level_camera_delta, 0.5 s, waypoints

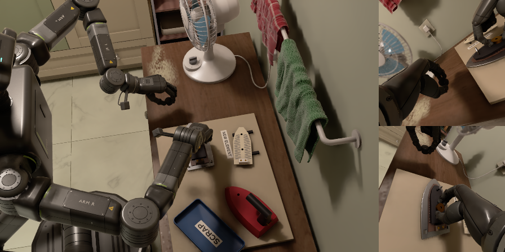R -60 1293 830, 1 100 -1, 29 1 96, 20, tips 16 30 124, 24 64 125, 6 65 125, -10 42 58, -21 41 53. L -159 1271 1013, 37 93 8, -91 37 -19, 19, tips 15 -30 124, 24 -63 125, 6 -65 125, -10 -41 61, -22 -40 55. Camera 1343, -5 82 58, 100 6 0

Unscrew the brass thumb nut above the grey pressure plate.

R501500501501412500485t499504498i500499500m500498500r500500500l500500500 L500500500500500500485t500493498i499504500m500505498r500498496l500499496
